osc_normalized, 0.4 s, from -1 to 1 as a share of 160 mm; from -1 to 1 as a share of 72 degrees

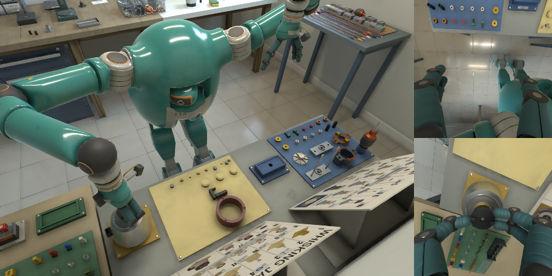R 487 -346 109, 0 0 -100, 91 42 -1, 34, tips 0 -28 129, 12 24 131, -12 23 131. L 259 314 274, 0 0 -100, 0 -100 0, 126, tips 0 75 145, 12 -74 147, -12 -74 147. Base. Camera 849 -295 709, -61 32 -72, 46 89 1

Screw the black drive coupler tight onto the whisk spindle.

[0.001, -0.001, -0.008, 0.000, 0.000, -0.166, 0.74, 0.000, 0.048, -0.019, 0.000, -0.035, -0.012, 0.000, -0.037, -0.012, 0.000, 0.000, 0.000, 0.000, 0.000, 0.000, -1.00, 0.000, 0.000, 0.000, 0.000, 0.000, 0.000, 0.000, 0.000, 0.000, 0.000, 0.000, 0.000]
